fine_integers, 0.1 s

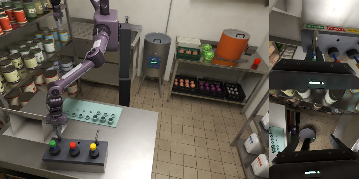R 484 -241 504, 0 0 -100, 0 -100 0, 110. L 324 758 210, 4 34 -94, -99 12 0, 12. Base. Camera -27 1449 1109, -10 -77 -63, -99 9 6
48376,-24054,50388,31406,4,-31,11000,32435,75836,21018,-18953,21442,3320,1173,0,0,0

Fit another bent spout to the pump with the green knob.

48385,-24044,50365,31403,4,-40,11000,32370,75778,20016,-18962,21480,3363,697,3,16,2
